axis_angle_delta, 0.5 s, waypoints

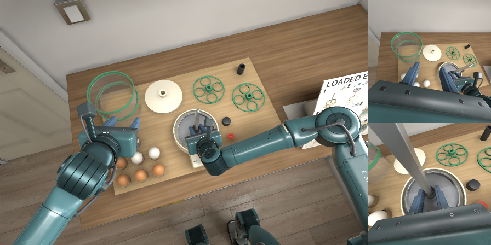R 532 32 951, 74 0 -68, 0 -100 0, 27. L 523 232 1186, 67 -26 -70, -35 -94 1, 50. Base. Camera 293 134 1682, 35 -8 -93, -28 -96 -2

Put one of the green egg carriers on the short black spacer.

right position: 0.0 0.0 -0.2; rotation: -0.05 1.00 0.00 0.5; gripper: 4.6
left position: 0.0 0.0 0.0
